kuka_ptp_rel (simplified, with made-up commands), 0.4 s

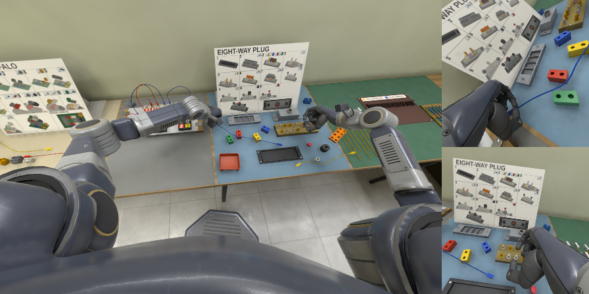R joints 74 58 -79 81 83 -55 5, 545 -311 137, 0 50 -87, 100 0 0, 12, tips 17 28 107, 17 67 108, 7 43 74, -10 40 67, -21 39 59. L joints 32 63 -97 74 49 -42 27, 584 79 37, 0 -1 -100, -89 46 0, 0, tips 18 -37 106, 20 -52 108, 6 -45 63, -10 -42 56, -22 -41 51. Torso joints 583. Base. Camera 100 5 665, 49 5 -87, 9 -100 0

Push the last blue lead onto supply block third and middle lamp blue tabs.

R: PTP_REL {A1 1.47, A2 1.45, A3 0.49, A4 2.95, A5 0.27, A6 -1.67, A7 2.18}
R: GRIP(12.6)
L: PTP_REL {A1 -2.98, A2 3.82, A3 4.27, A4 8.98, A5 -4.08, A6 -11.49, A7 15.08}
L: GRIP(0.2)
